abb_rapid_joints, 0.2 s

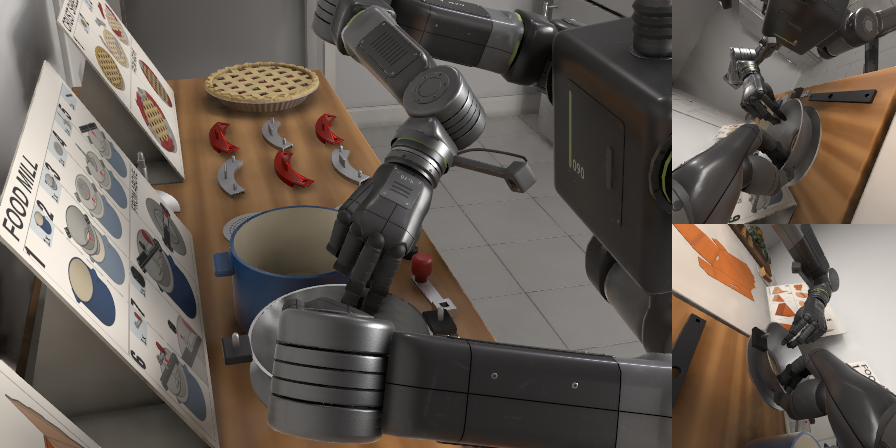R joints 114 3 -94 108 -129 58 -128, 434 191 98, 41 7 -91, 40 88 25, 0, tips 16 41 124, 25 53 126, 6 52 125, -9 40 58, -21 40 53. L joints 104 65 -88 76 144 -90 -105, 495 326 98, 21 -35 -91, 40 88 -25, 0, tips 16 -41 124, 24 -53 126, 6 -52 125, -10 -40 58, -21 -40 53. Torso joints 192. Base. Camera 562 841 556, -14 -86 -49, -99 16 0
T_ROB_R: MoveAbsJ [114.3,3.5,-94.2,107.6,-129.2,58.3,-128.1], vmax, fine, tool0;
T_ROB_R: g_MoveTo 0.0;
T_ROB_R: Set_thumb [15.7,40.7,124.1];
T_ROB_R: Set_index [25.0,52.7,125.8];
T_ROB_R: Set_middle [5.6,52.0,124.8];
T_ROB_R: Set_ring [-9.4,40.2,58.4];
T_ROB_R: Set_little [-21.0,39.8,52.8];
T_ROB_L: MoveAbsJ [103.8,65.5,-87.5,75.7,144.3,-89.8,-104.6], vmax, fine, tool0;
T_ROB_L: g_MoveTo 0.0;
T_ROB_L: Set_thumb [15.8,-40.7,124.0];
T_ROB_L: Set_index [23.8,-52.9,126.3];
T_ROB_L: Set_middle [6.5,-51.9,124.9];
T_ROB_L: Set_ring [-9.6,-40.3,58.2];
T_ROB_L: Set_little [-21.2,-40.2,53.0];
Set_torso [191.6];
Set_base [0.0,0.0,0.0];

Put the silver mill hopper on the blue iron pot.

T_ROB_R: MoveAbsJ [119.4,7.3,-90.3,108.4,-120.2,58.9,-133.1], vmax, fine, tool0;
T_ROB_R: Set_thumb [21.0,79.5,100.6];
T_ROB_R: Set_index [18.1,31.3,115.0];
T_ROB_R: Set_middle [4.2,33.3,113.1];
T_ROB_R: Set_ring [-10.4,41.3,57.4];
T_ROB_R: Set_little [-20.7,39.9,52.2];
T_ROB_L: MoveAbsJ [108.3,63.2,-85.4,76.0,144.2,-91.2,-97.9], vmax, fine, tool0;
T_ROB_L: Set_thumb [21.3,-79.2,100.5];
T_ROB_L: Set_index [17.5,-28.9,114.3];
T_ROB_L: Set_middle [4.3,-33.4,112.9];
T_ROB_L: Set_ring [-9.7,-41.2,57.0];
T_ROB_L: Set_little [-21.0,-40.8,51.6];
